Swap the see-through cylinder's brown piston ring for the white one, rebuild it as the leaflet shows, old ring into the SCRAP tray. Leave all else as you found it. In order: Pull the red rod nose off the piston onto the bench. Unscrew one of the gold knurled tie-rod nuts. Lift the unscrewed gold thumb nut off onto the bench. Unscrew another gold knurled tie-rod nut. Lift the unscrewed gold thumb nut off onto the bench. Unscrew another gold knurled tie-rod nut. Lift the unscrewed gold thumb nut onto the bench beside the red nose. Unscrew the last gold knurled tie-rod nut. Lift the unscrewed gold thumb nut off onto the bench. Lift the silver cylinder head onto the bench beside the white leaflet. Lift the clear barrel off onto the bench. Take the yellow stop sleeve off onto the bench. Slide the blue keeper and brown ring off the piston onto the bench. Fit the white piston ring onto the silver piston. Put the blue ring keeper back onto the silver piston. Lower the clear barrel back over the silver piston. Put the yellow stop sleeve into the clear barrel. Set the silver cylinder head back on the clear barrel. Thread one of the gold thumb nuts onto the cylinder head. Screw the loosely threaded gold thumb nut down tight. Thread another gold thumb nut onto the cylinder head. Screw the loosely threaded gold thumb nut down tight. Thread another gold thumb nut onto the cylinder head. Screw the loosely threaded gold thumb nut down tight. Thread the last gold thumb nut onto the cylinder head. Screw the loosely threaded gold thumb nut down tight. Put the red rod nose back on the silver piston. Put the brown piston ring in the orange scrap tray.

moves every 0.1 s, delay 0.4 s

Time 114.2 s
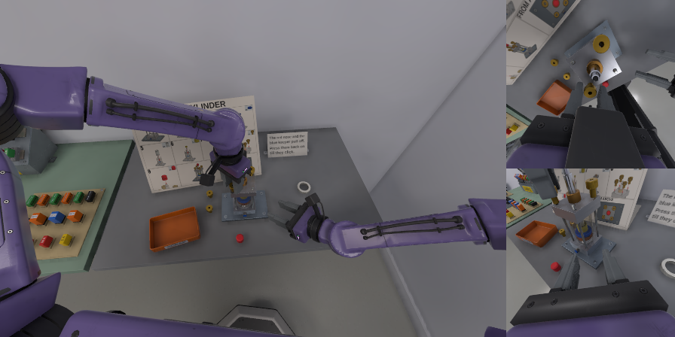C552 R518646327432545558565499576044e617566278 L488627335500600500570500428030e422532300 E506551

L500500500500566500500
L500500499500567500500e490523505
L500500500500567500500
L500501500500567500500e492522504
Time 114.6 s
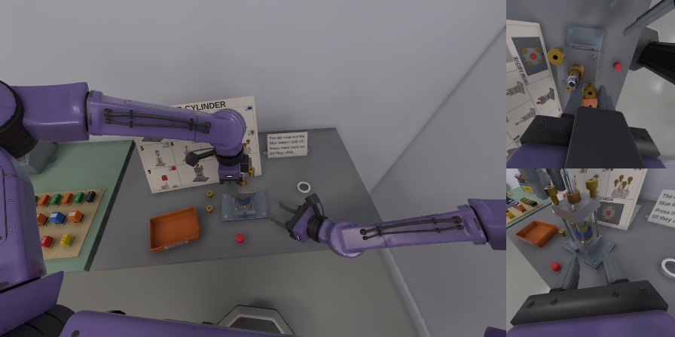C552 R518646327432545558565499576044e617566279 L488627335500600500489500401030e416541304 E506551

L500500500500567500500
L500500500500567500500e494520503
L500500500500567500500
L500500500500567500500e496521503
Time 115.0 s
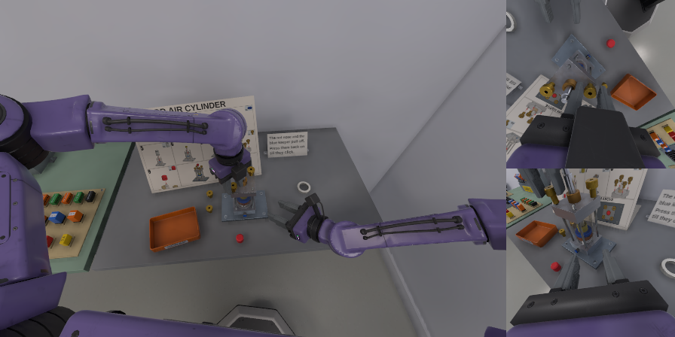C552 R518646327432545558565499576044e617566279 L488627335500600500417500445030e412550306 E506551

L500500500500567500500
L500500499499566500500e497520502
L500500500499566500500
L500500500500567500500e497521501
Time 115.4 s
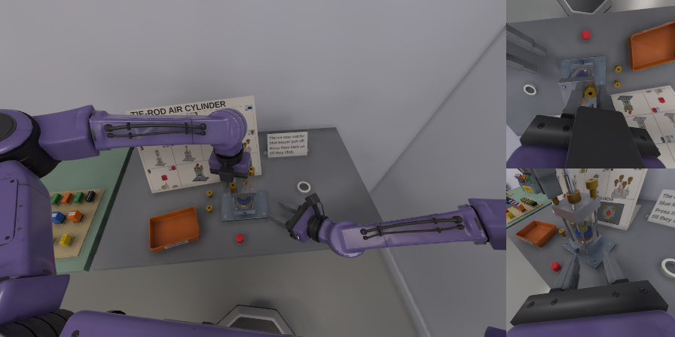C552 R518646327432545558565499576044e617566279 L488627335499600500404499529030e410557307 E506551

L500500500500560500500
L500501499500546500500
L500501500500534500500e498513500
L501500499500530500500e501536500
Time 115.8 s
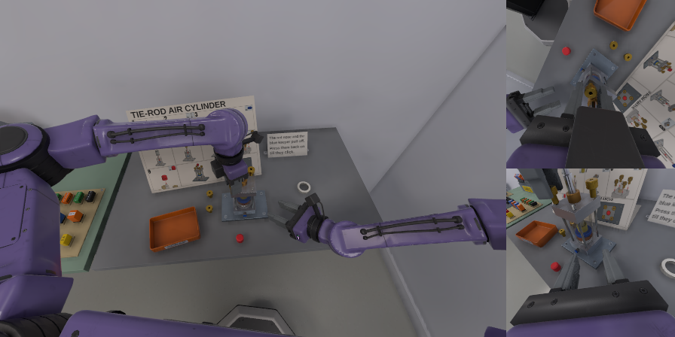C552 R518646327432545558565499576044e617566279 L488627335499600500460500592030e409564308 E506551

L501500499500528500500e506563498
L499501500500519500500e507559496
L498501501500509500470
L499500501
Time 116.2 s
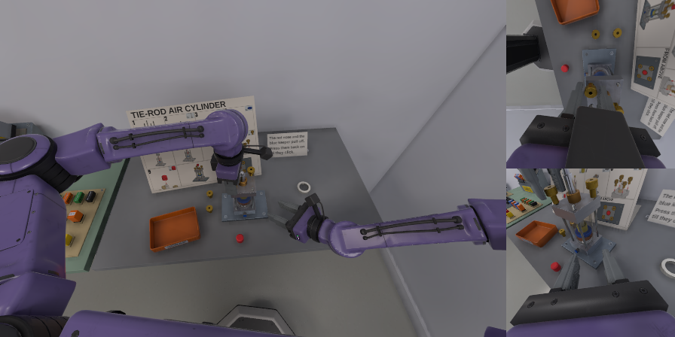C552 R518646327432545558565499576044e617566279 L488627335500600500519500598030e408570308 E506551

hold
hold
L500500499500498500500
L500500499500480500500
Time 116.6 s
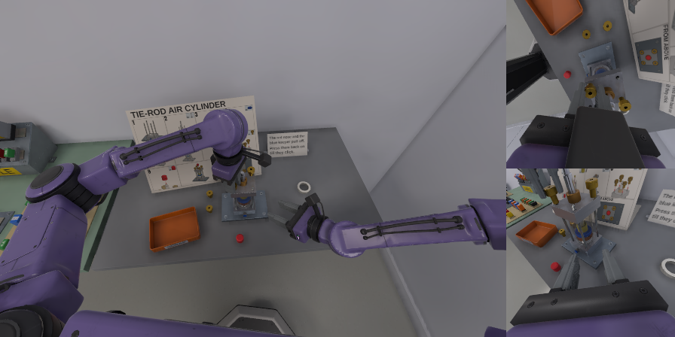C552 R518646327432545558565499576044e617566278 L487627335500600500540500591022e410588307 E506551

L500500499500457500500e497489501
L500500499500441500500
L500500499500436500500e498482502
L500500499500434500500
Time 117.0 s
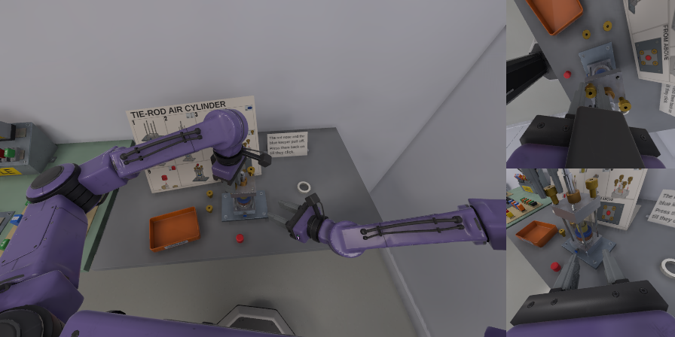C552 R518646327432545558565499576044e617566278 L487627335500600500538500592022e410588307 E506551

L500500499500434500500e498483501
L500500499500434500500
L500500499500435500500e500483501
L500500500500435500500
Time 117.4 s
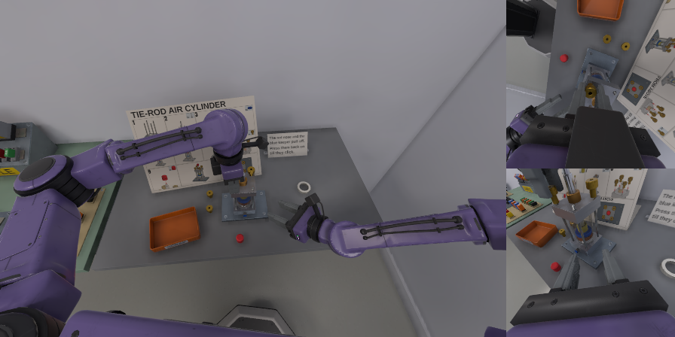C552 R518646327432545558565499576044e617566279 L488627335500600500476500597022e409583307 E506551

L500500500500434500500e499485500
L500500500500434500500
L500500500500434500500e501485500
L500500500500435500500
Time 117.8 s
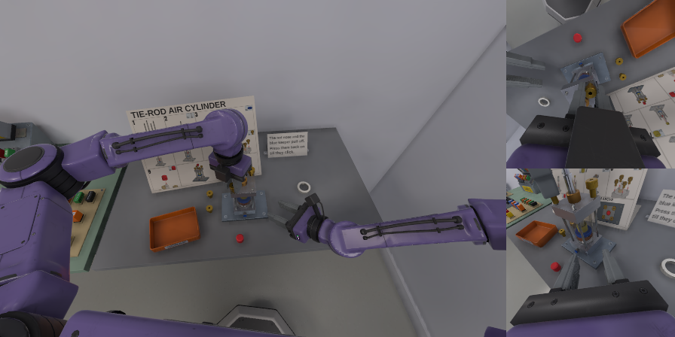C552 R518646327432545558565499576044e617566278 L488627335500600500406500535022e408576308 E506551

L500500500500435500500e501483499
L500500499500434500500
L500500499500434500500e503483499
L500500499500435500500
